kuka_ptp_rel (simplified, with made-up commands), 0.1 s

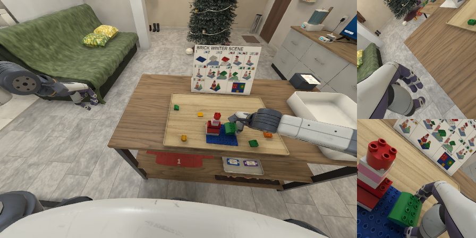R joints 80 66 -100 124 39 -62 75, 501 -254 854, 0 0 -100, 100 -2 0, 57, tips 14 11 124, 23 82 125, 6 83 124, -10 42 56, -22 42 50. L joints 62 95 -59 116 84 -55 15, 468 430 991, 0 0 -100, -99 17 0, 16, tips 15 -31 124, 24 -62 126, 6 -62 125, -10 -40 66, -22 -39 60. Torso joints 660. Base. Head 5 51. Camera 124 7 1366, 62 5 -78, 9 -100 0

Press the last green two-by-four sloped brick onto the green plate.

R: PTP_REL {A1 0.20, A2 0.11, A3 0.16, A4 0.27, A5 0.25, A6 -0.27, A7 -0.11}
R: GRIP(42.1)
R: SET_thumb({thumb_x -2.0, thumb_y -23.0, thumb_z 4.0})
R: SET_index({index_x 1.0, index_y 11.0, index_z 2.0})
R: SET_middle({middle_x 0.0, middle_y 10.0, middle_z 2.0})
L: PTP_REL {A1 0.00, A2 0.15, A3 -0.02, A4 0.08, A5 0.08, A6 0.10, A7 -0.04}
